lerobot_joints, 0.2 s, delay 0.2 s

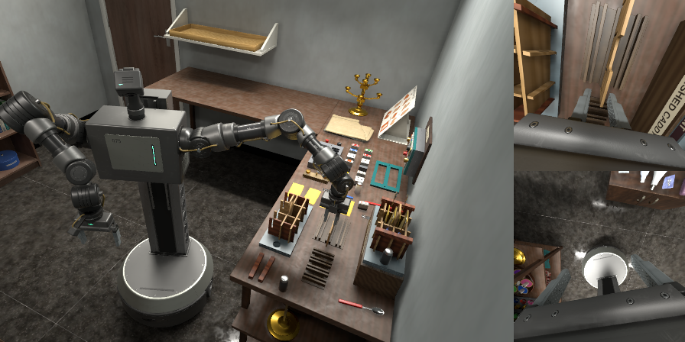R joints 133 -4 -134 110 -34 27 -159, 455 -36 161, 0 0 -100, 0 -100 0, 110. L joints 1 112 -43 70 -57 35 -131, 229 815 123, 0 0 -100, 38 93 0, 30. Torso joints 653. Base. Camera 1221 489 1063, -81 0 -58, -4 100 6
{"right_j1.pos": 132.6, "right_j2.pos": -4.3, "right_j3.pos": -133.7, "right_j4.pos": 109.9, "right_j5.pos": -33.8, "right_j6.pos": 26.7, "right_j7.pos": -159.3, "right_grip.pos": 100, "left_j1.pos": 0.9, "left_j2.pos": 112.2, "left_j3.pos": -43.0, "left_j4.pos": 69.6, "left_j5.pos": -56.9, "left_j6.pos": 35.0, "left_j7.pos": -130.9, "left_grip.pos": 27, "t1.pos": 653.2, "forward.pos": 0.0, "left.pos": 0.0, "turn_left.pos": 0.0}

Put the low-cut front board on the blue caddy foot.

{"right_j1.pos": 132.6, "right_j2.pos": -4.4, "right_j3.pos": -133.7, "right_j4.pos": 109.8, "right_j5.pos": -33.8, "right_j6.pos": 26.8, "right_j7.pos": -159.3, "right_grip.pos": 100, "left_j1.pos": -3.0, "left_j2.pos": 111.4, "left_j3.pos": -41.3, "left_j4.pos": 65.8, "left_j5.pos": -56.2, "left_j6.pos": 36.7, "left_j7.pos": -132.4, "left_grip.pos": 27, "t1.pos": 653.2, "forward.pos": 0.0, "left.pos": 0.0, "turn_left.pos": 0.0}
